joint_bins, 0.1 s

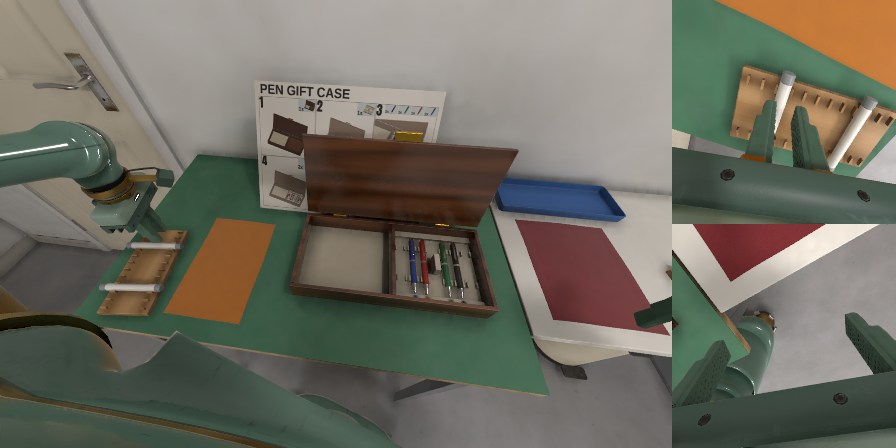R joints 136 73 -132 114 -112 96 -172, 428 -387 154, 0 0 -100, 0 -100 0, 110. L joints 85 106 -93 121 110 -87 -23, 299 505 77, 0 0 -100, -90 -44 0, 16. Torso joints 279. Base. Head 23 52. Camera 159 29 507, 57 24 -79, 39 -92 0

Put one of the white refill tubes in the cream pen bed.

130 129 128 129 128 130 127 255 127 133 130 124 130 129 115 37 126 128 128 128 128 128
